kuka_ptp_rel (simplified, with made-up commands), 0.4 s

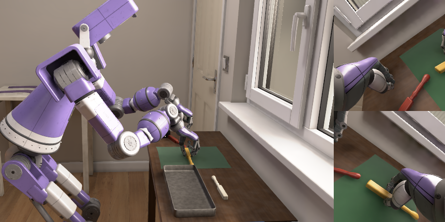R joints 62 8 -47 94 2 -85 48, 547 8 19, 0 0 -100, 100 0 0, 15, tips 15 31 124, 24 61 125, 6 60 125, -10 43 56. L joints 53 29 -18 106 22 -84 24, 562 219 67, 0 0 -100, -100 -1 0, 0, tips 15 -42 124, 24 -51 125, 6 -50 125, -10 -41 61. Torso joints 391. Base. Camera 271 -1420 584, 12 96 -25, 99 -11 3

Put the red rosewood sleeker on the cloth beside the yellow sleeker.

R: PTP_REL {A1 0.61, A2 -0.09, A3 0.45, A4 1.16, A5 0.46, A6 -1.66, A7 -0.42}
R: GRIP(20.5)
R: SET_thumb({thumb_x -0.6, thumb_y -9.2, thumb_z 1.5})
R: SET_index({index_x 0.6, index_y 6.1, index_z 0.8})
R: SET_middle({middle_x 0.4, middle_y 6.1, middle_z 1.0})
R: SET_ring({ring_x 0.0, ring_y -1.1, ring_z 0.0})
L: PTP_REL {A1 -5.93, A2 -2.80, A3 -0.21, A4 7.39, A5 -12.09, A6 -7.04, A7 13.23}
L: GRIP(31.4)
L: SET_thumb({thumb_x 0.0, thumb_y 17.7, thumb_z 0.4})
L: SET_index({index_x 0.2, index_y -15.8, index_z 0.2})
L: SET_middle({middle_x 0.1, middle_y -19.1, middle_z 0.9})
L: SET_ring({ring_x 0.0, ring_y 1.0, ring_z 3.8})
